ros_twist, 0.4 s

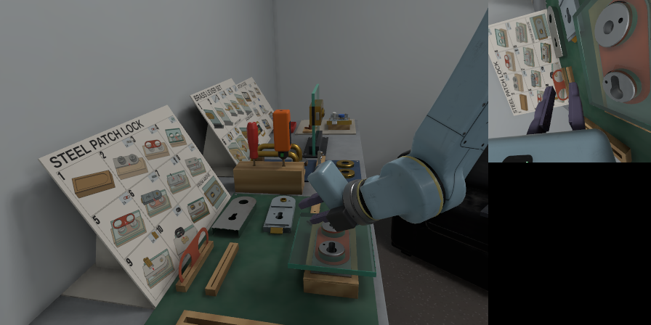R 575 -110 105, 85 -2 -53, -51 -25 -82, 23. Base. Camera 277 336 403, 68 -65 -34, -71 -70 -8

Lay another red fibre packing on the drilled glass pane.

twist: {linear: {x: 0.083, y: 0.073, z: 0.016}, angular: {x: -0.18, y: 0.45, z: 0.04}}
gripper: {position: 0.023}
cmd_vel: {linear: {x: 0.000, y: 0.000}, angular: {z: 0.000}}
